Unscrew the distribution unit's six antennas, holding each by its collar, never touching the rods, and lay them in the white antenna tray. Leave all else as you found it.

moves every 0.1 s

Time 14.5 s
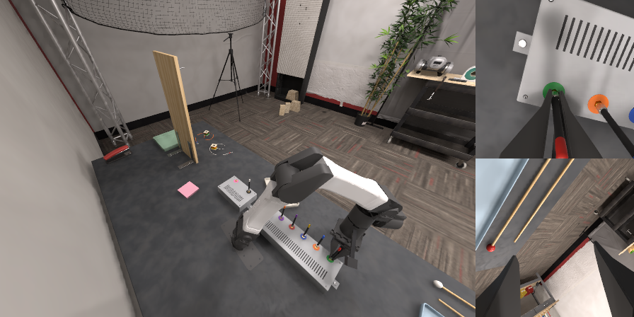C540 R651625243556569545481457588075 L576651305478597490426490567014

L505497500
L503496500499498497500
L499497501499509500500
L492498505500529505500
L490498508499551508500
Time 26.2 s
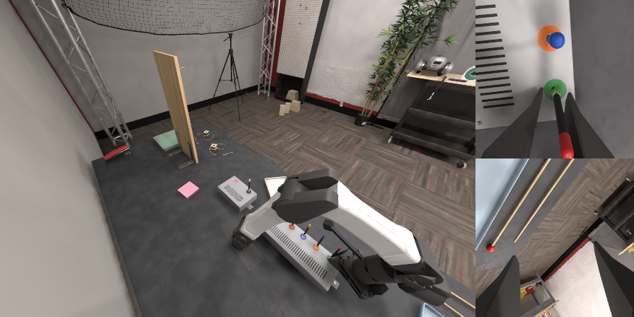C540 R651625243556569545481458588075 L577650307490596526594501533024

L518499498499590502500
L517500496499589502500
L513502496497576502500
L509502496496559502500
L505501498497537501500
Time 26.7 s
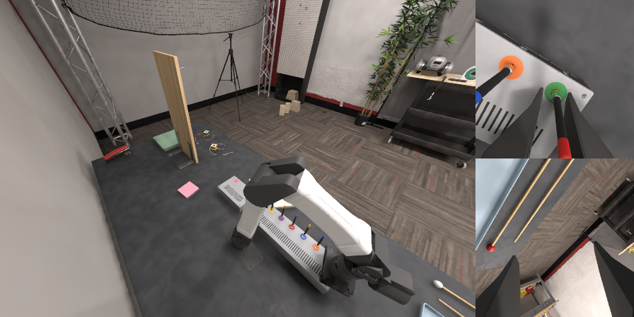C540 R651625243556569545481458588075 L577652308507597523586506449024

L502501499498518500476
L500501500498507500500
hold
hold
hold
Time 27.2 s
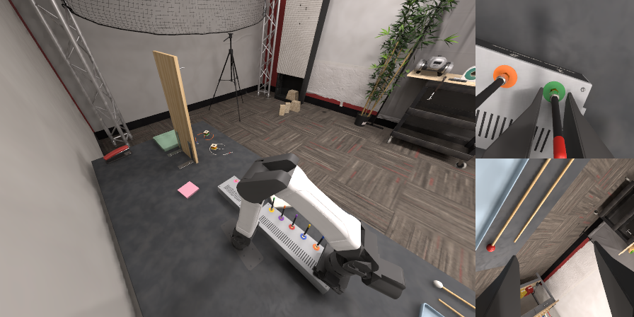C540 R651625243556569545481458588075 L577652308509597522577507437024

hold
hold
hold
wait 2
L496499501502482498500
L492498503506463497500
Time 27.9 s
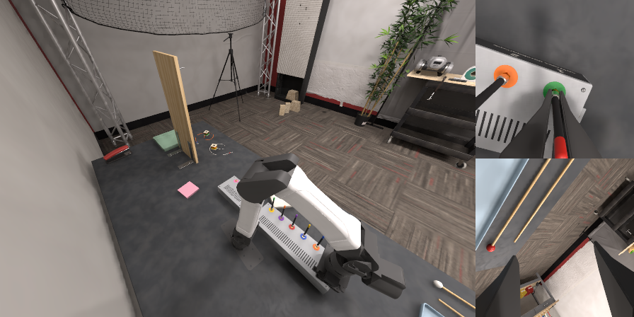C540 R651625243556569545481458588075 L577652308509597522579506439008

L487498503506440497500
L483498504506422499500
L481499502506414498500
L481499499506412497500
L482500496506411498500
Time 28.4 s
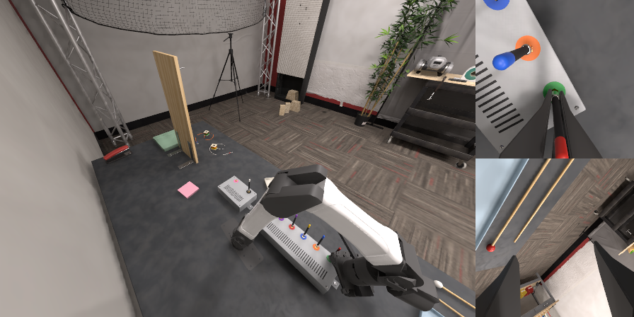C540 R651625243556569545481458588075 L577650308493596528599503512008

L484500493506410498500
L487502491506410498500
L489503489507410499500
L493503487506410498500
L497503486505410497500
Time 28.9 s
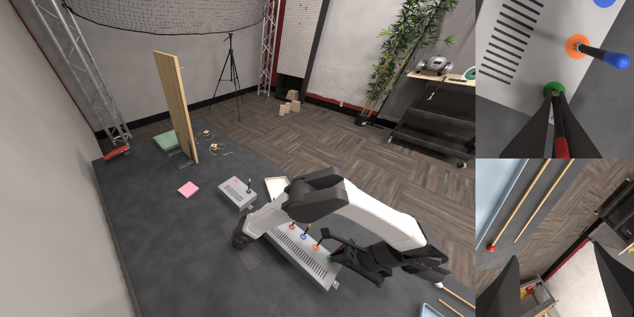C540 R651625243556569545481458588075 L576650307476596517547497588008

L502501486503410494500
L507500485502410492500
L511500485503410492500
L514501486503412491500
L513501489503424492500
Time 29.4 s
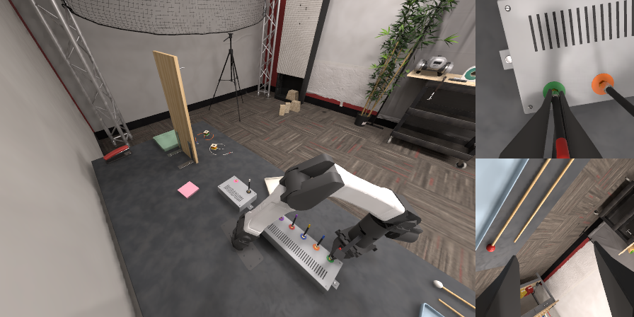C540 R651625243556569545481458588075 L575651306473596498463492593008

L512501492502440493500
L509500496501461494500
L506498498501480495516
L505497499500491496500
hold
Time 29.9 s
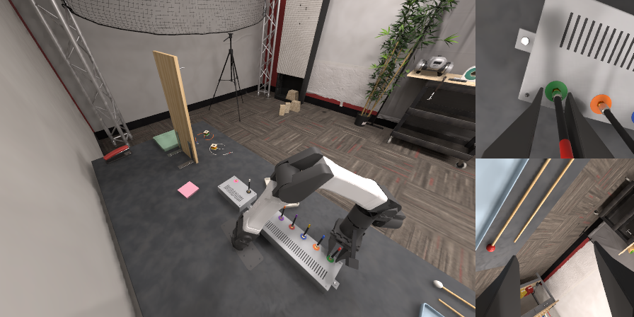C540 R651625243556569545481458588075 L576652305479597490425490566024

hold
L501497499499502498500
L495498501499519502500
L490498505499540506500
L491496508498561508500
L494496510496577509500
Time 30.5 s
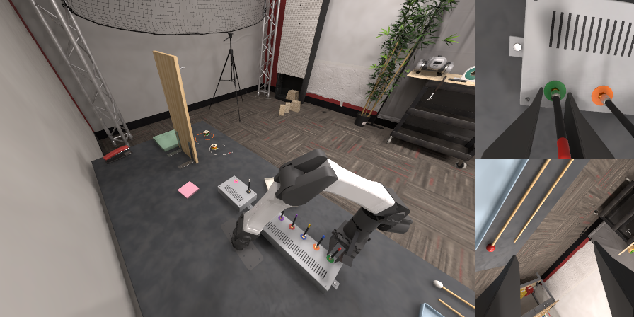C540 R651625243556569545481457588075 L576651306475597495446490584024

L498497511496585509500
L501496513495587508500
L505492513496588504500
L509490512497588501500
L512491510497589501500
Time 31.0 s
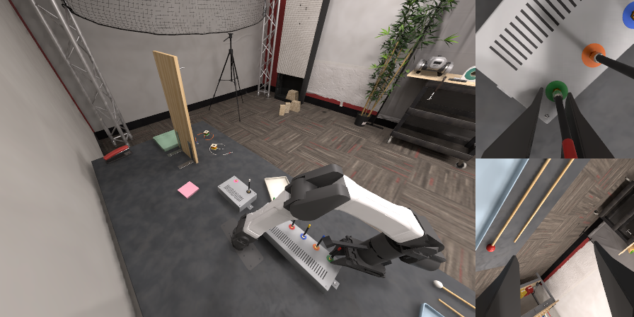C540 R651625243556569545481458588075 L576650306476596515536495593024

L515493508498589502500
L516494507498589502500
L517495505499589502500
L518497503499589502500
L518498500499590502500
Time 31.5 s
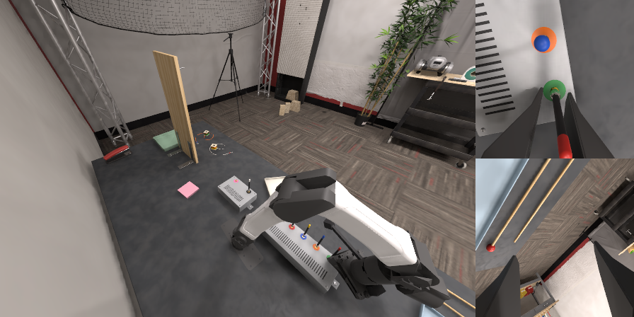C540 R651625243556569545481458588075 L577651307492596527597502524024

L518499497499591502500
L517500495499589502500
L513501495497576502500
L509502497496559502500
L505501499497537501500
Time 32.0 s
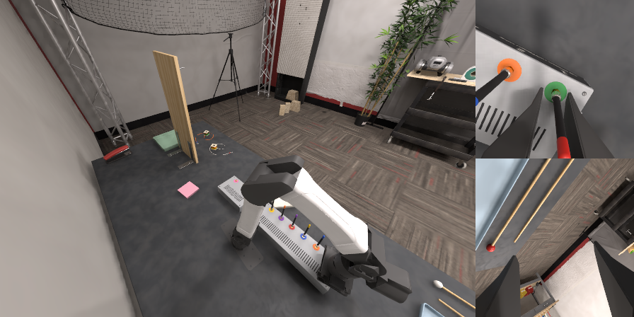C540 R651625243556569545481458588075 L577652308508597523582507444024

L502500500498518500476
L500500500498506500500
hold
hold
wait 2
L496499502502482498500
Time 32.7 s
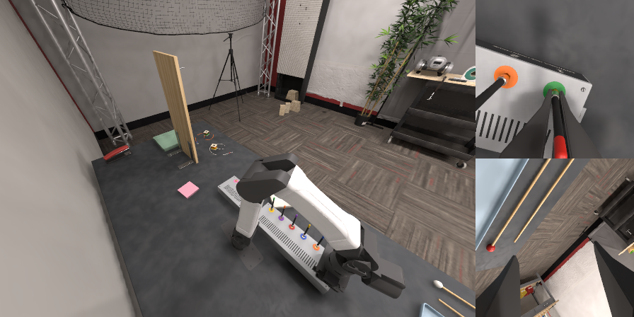C540 R651625243556569545481458588075 L577652308509597522577507436008

L493497504505463497500
L487497504506439498500
L483497504506421499500
L482498502506413498500
L481498499506411497500
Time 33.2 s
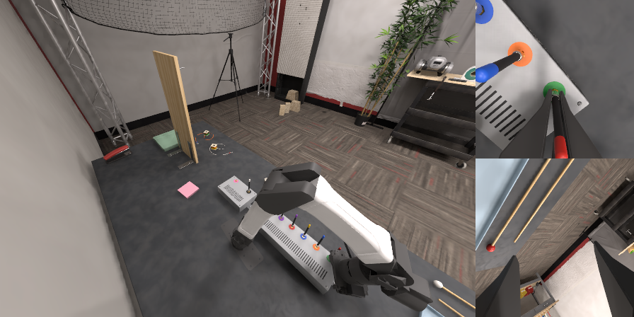C540 R651625243556569545481458588075 L577651308499596528599506484008

L483499496506411497500
L484500493507411498500
L487501491507411498500
L489502489507410498500
L493503487506410497500
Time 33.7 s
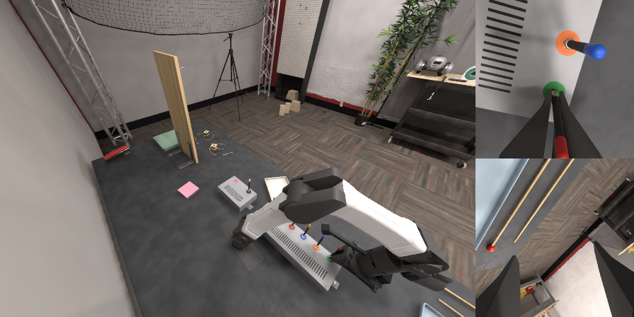C540 R651625243556569545481458588075 L576650307478596520564498577008

L497502486505410496500
L502501486503410494500
L507499486502410492500
L511500486503410492500
L513501487503412492500
